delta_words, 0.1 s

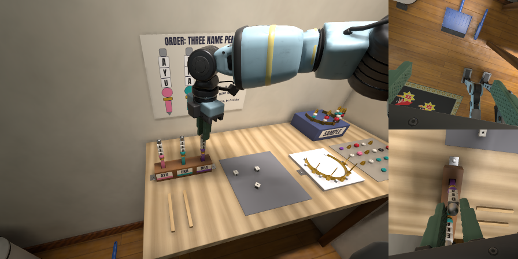R 29 296 384, 0 100 -1, 53 -1 -85, 19. L -471 219 127, 0 100 0, 95 0 31, 110. Base. Head -18 36. Camera 464, 0 59 81, 100 0 0

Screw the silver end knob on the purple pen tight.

R up 1 away 1 ccw 28 open 9 L right 0 B500500500
